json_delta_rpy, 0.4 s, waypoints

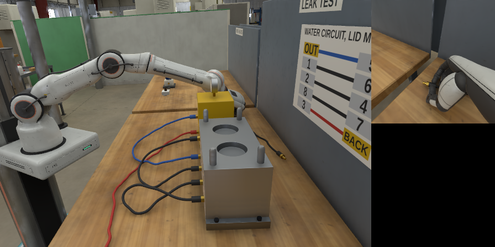R 646 636 -1, -32 36 -88, 74 67 0, 0, tips 25 49 153, 26 79 155, 9 61 100, -14 57 89, -30 56 80. Base. Camera 1045 -530 464, -45 81 -38, 88 47 -6

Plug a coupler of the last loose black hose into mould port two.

{"arm": {"position": {"x": 4.3, "y": -14.4, "z": 86.5}, "rotation": {"roll": 0.1, "pitch": 0.3, "yaw": -1.8}, "thumb": {"thumb_x": 0.2, "thumb_y": 8.6, "thumb_z": -2.7}, "index": {"index_x": 1.2, "index_y": -7.4, "index_z": -2.7}, "middle": {"middle_x": 0.1, "middle_y": 0.1, "middle_z": -7.2}, "ring": {"ring_x": -0.4, "ring_y": 1.1, "ring_z": -6.7}, "little": {"little_x": 0.1, "little_y": 1.6, "little_z": -5.4}}}
